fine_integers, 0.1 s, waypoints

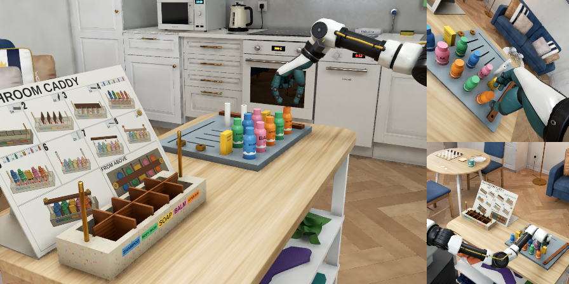R 502 -630 125, 0 0 -100, 100 -4 0, 32, tips 15 23 125, 24 71 125, 6 71 125, -10 41 66, -21 39 60. Base. Camera 407 688 429, 23 -92 -32, -97 -24 -1
50243,-63040,12464,22705,21706,4,3242,1501,2328,12454,2388,7052,12540,592,7087,12513,-970,4073,6628,-2100,3883,5953,0,0,0

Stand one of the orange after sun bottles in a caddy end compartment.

50235,-62996,11752,22837,21569,-15,3270,1515,2302,12457,2416,7083,12539,589,7094,12510,-973,4079,6629,-2074,3876,5955,12,35,-9
